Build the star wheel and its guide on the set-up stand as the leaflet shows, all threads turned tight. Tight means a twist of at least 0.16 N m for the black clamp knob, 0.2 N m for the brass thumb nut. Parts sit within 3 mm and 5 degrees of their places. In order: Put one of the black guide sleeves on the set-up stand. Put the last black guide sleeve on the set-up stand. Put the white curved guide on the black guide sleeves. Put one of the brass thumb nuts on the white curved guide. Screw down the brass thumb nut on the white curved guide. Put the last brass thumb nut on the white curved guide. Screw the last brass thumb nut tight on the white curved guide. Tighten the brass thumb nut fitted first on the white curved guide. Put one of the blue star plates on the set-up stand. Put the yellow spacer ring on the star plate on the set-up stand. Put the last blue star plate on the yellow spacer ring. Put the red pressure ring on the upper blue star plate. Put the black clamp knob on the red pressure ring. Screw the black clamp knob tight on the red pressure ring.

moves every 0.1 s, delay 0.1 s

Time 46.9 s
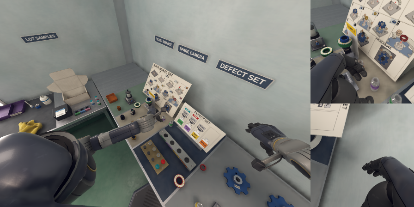C547 R615612300555583510483500599096t515488623i521606624m504603626r488605622l472604602e620572196 L507644356552583521536500407039t515480624i524426625m506426625r490460566l479461560e417616293

Rm502457455r502445453l507438474
Ri498500500m502481466r503470452l505457454
Rr501493473l503485459
Rm500498493r500499491l500500480
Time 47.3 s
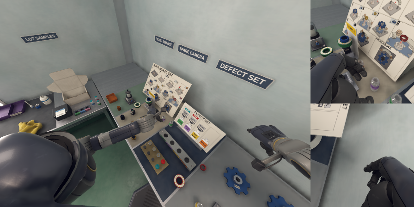C547 R615612299555583510483500599072t515488623i516604624m506545582r490541579l478539581e620572196 L507644356552583521536500407039t515480624i524426625m506426625r490460566l479461560e417616293

Rm500499495
R498495500500499500500r500500498l500500498
R497486502500496500500r500500498
R494483506500488500500t500507502i500493502r500501496
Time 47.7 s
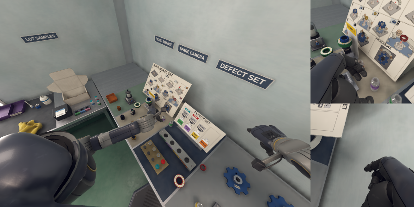C547 R615611300555583510483500598072t515488623i515606624m506543575r490539570l478539561e620572196 L507644356552583521536500407039t515480624i524426625m506426625r490460566l479461560e417616293

R490491512500477500500t500512501i500489501
R488499517500470500500t500511501i500489501
R488503520500467500500t500511500i500488500
R488504521500465500500t500511500i500488500
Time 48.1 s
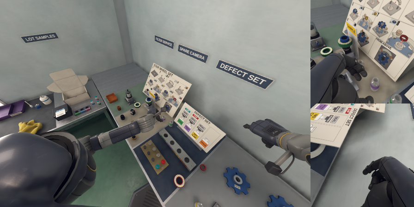C547 R611607305550583525454500589055t515498625i516595625m506543574r490540566l478539560e621565196 L507644356552583521536500407039t515480624i524426625m506426625r490460566l479461560e418616294

R488503522501465500500t500512500i500488500
R487503522501465500500t500511500i500488500
R486503522500464500500t500510500i500494500
R486503523500463500500t500509500i500495500
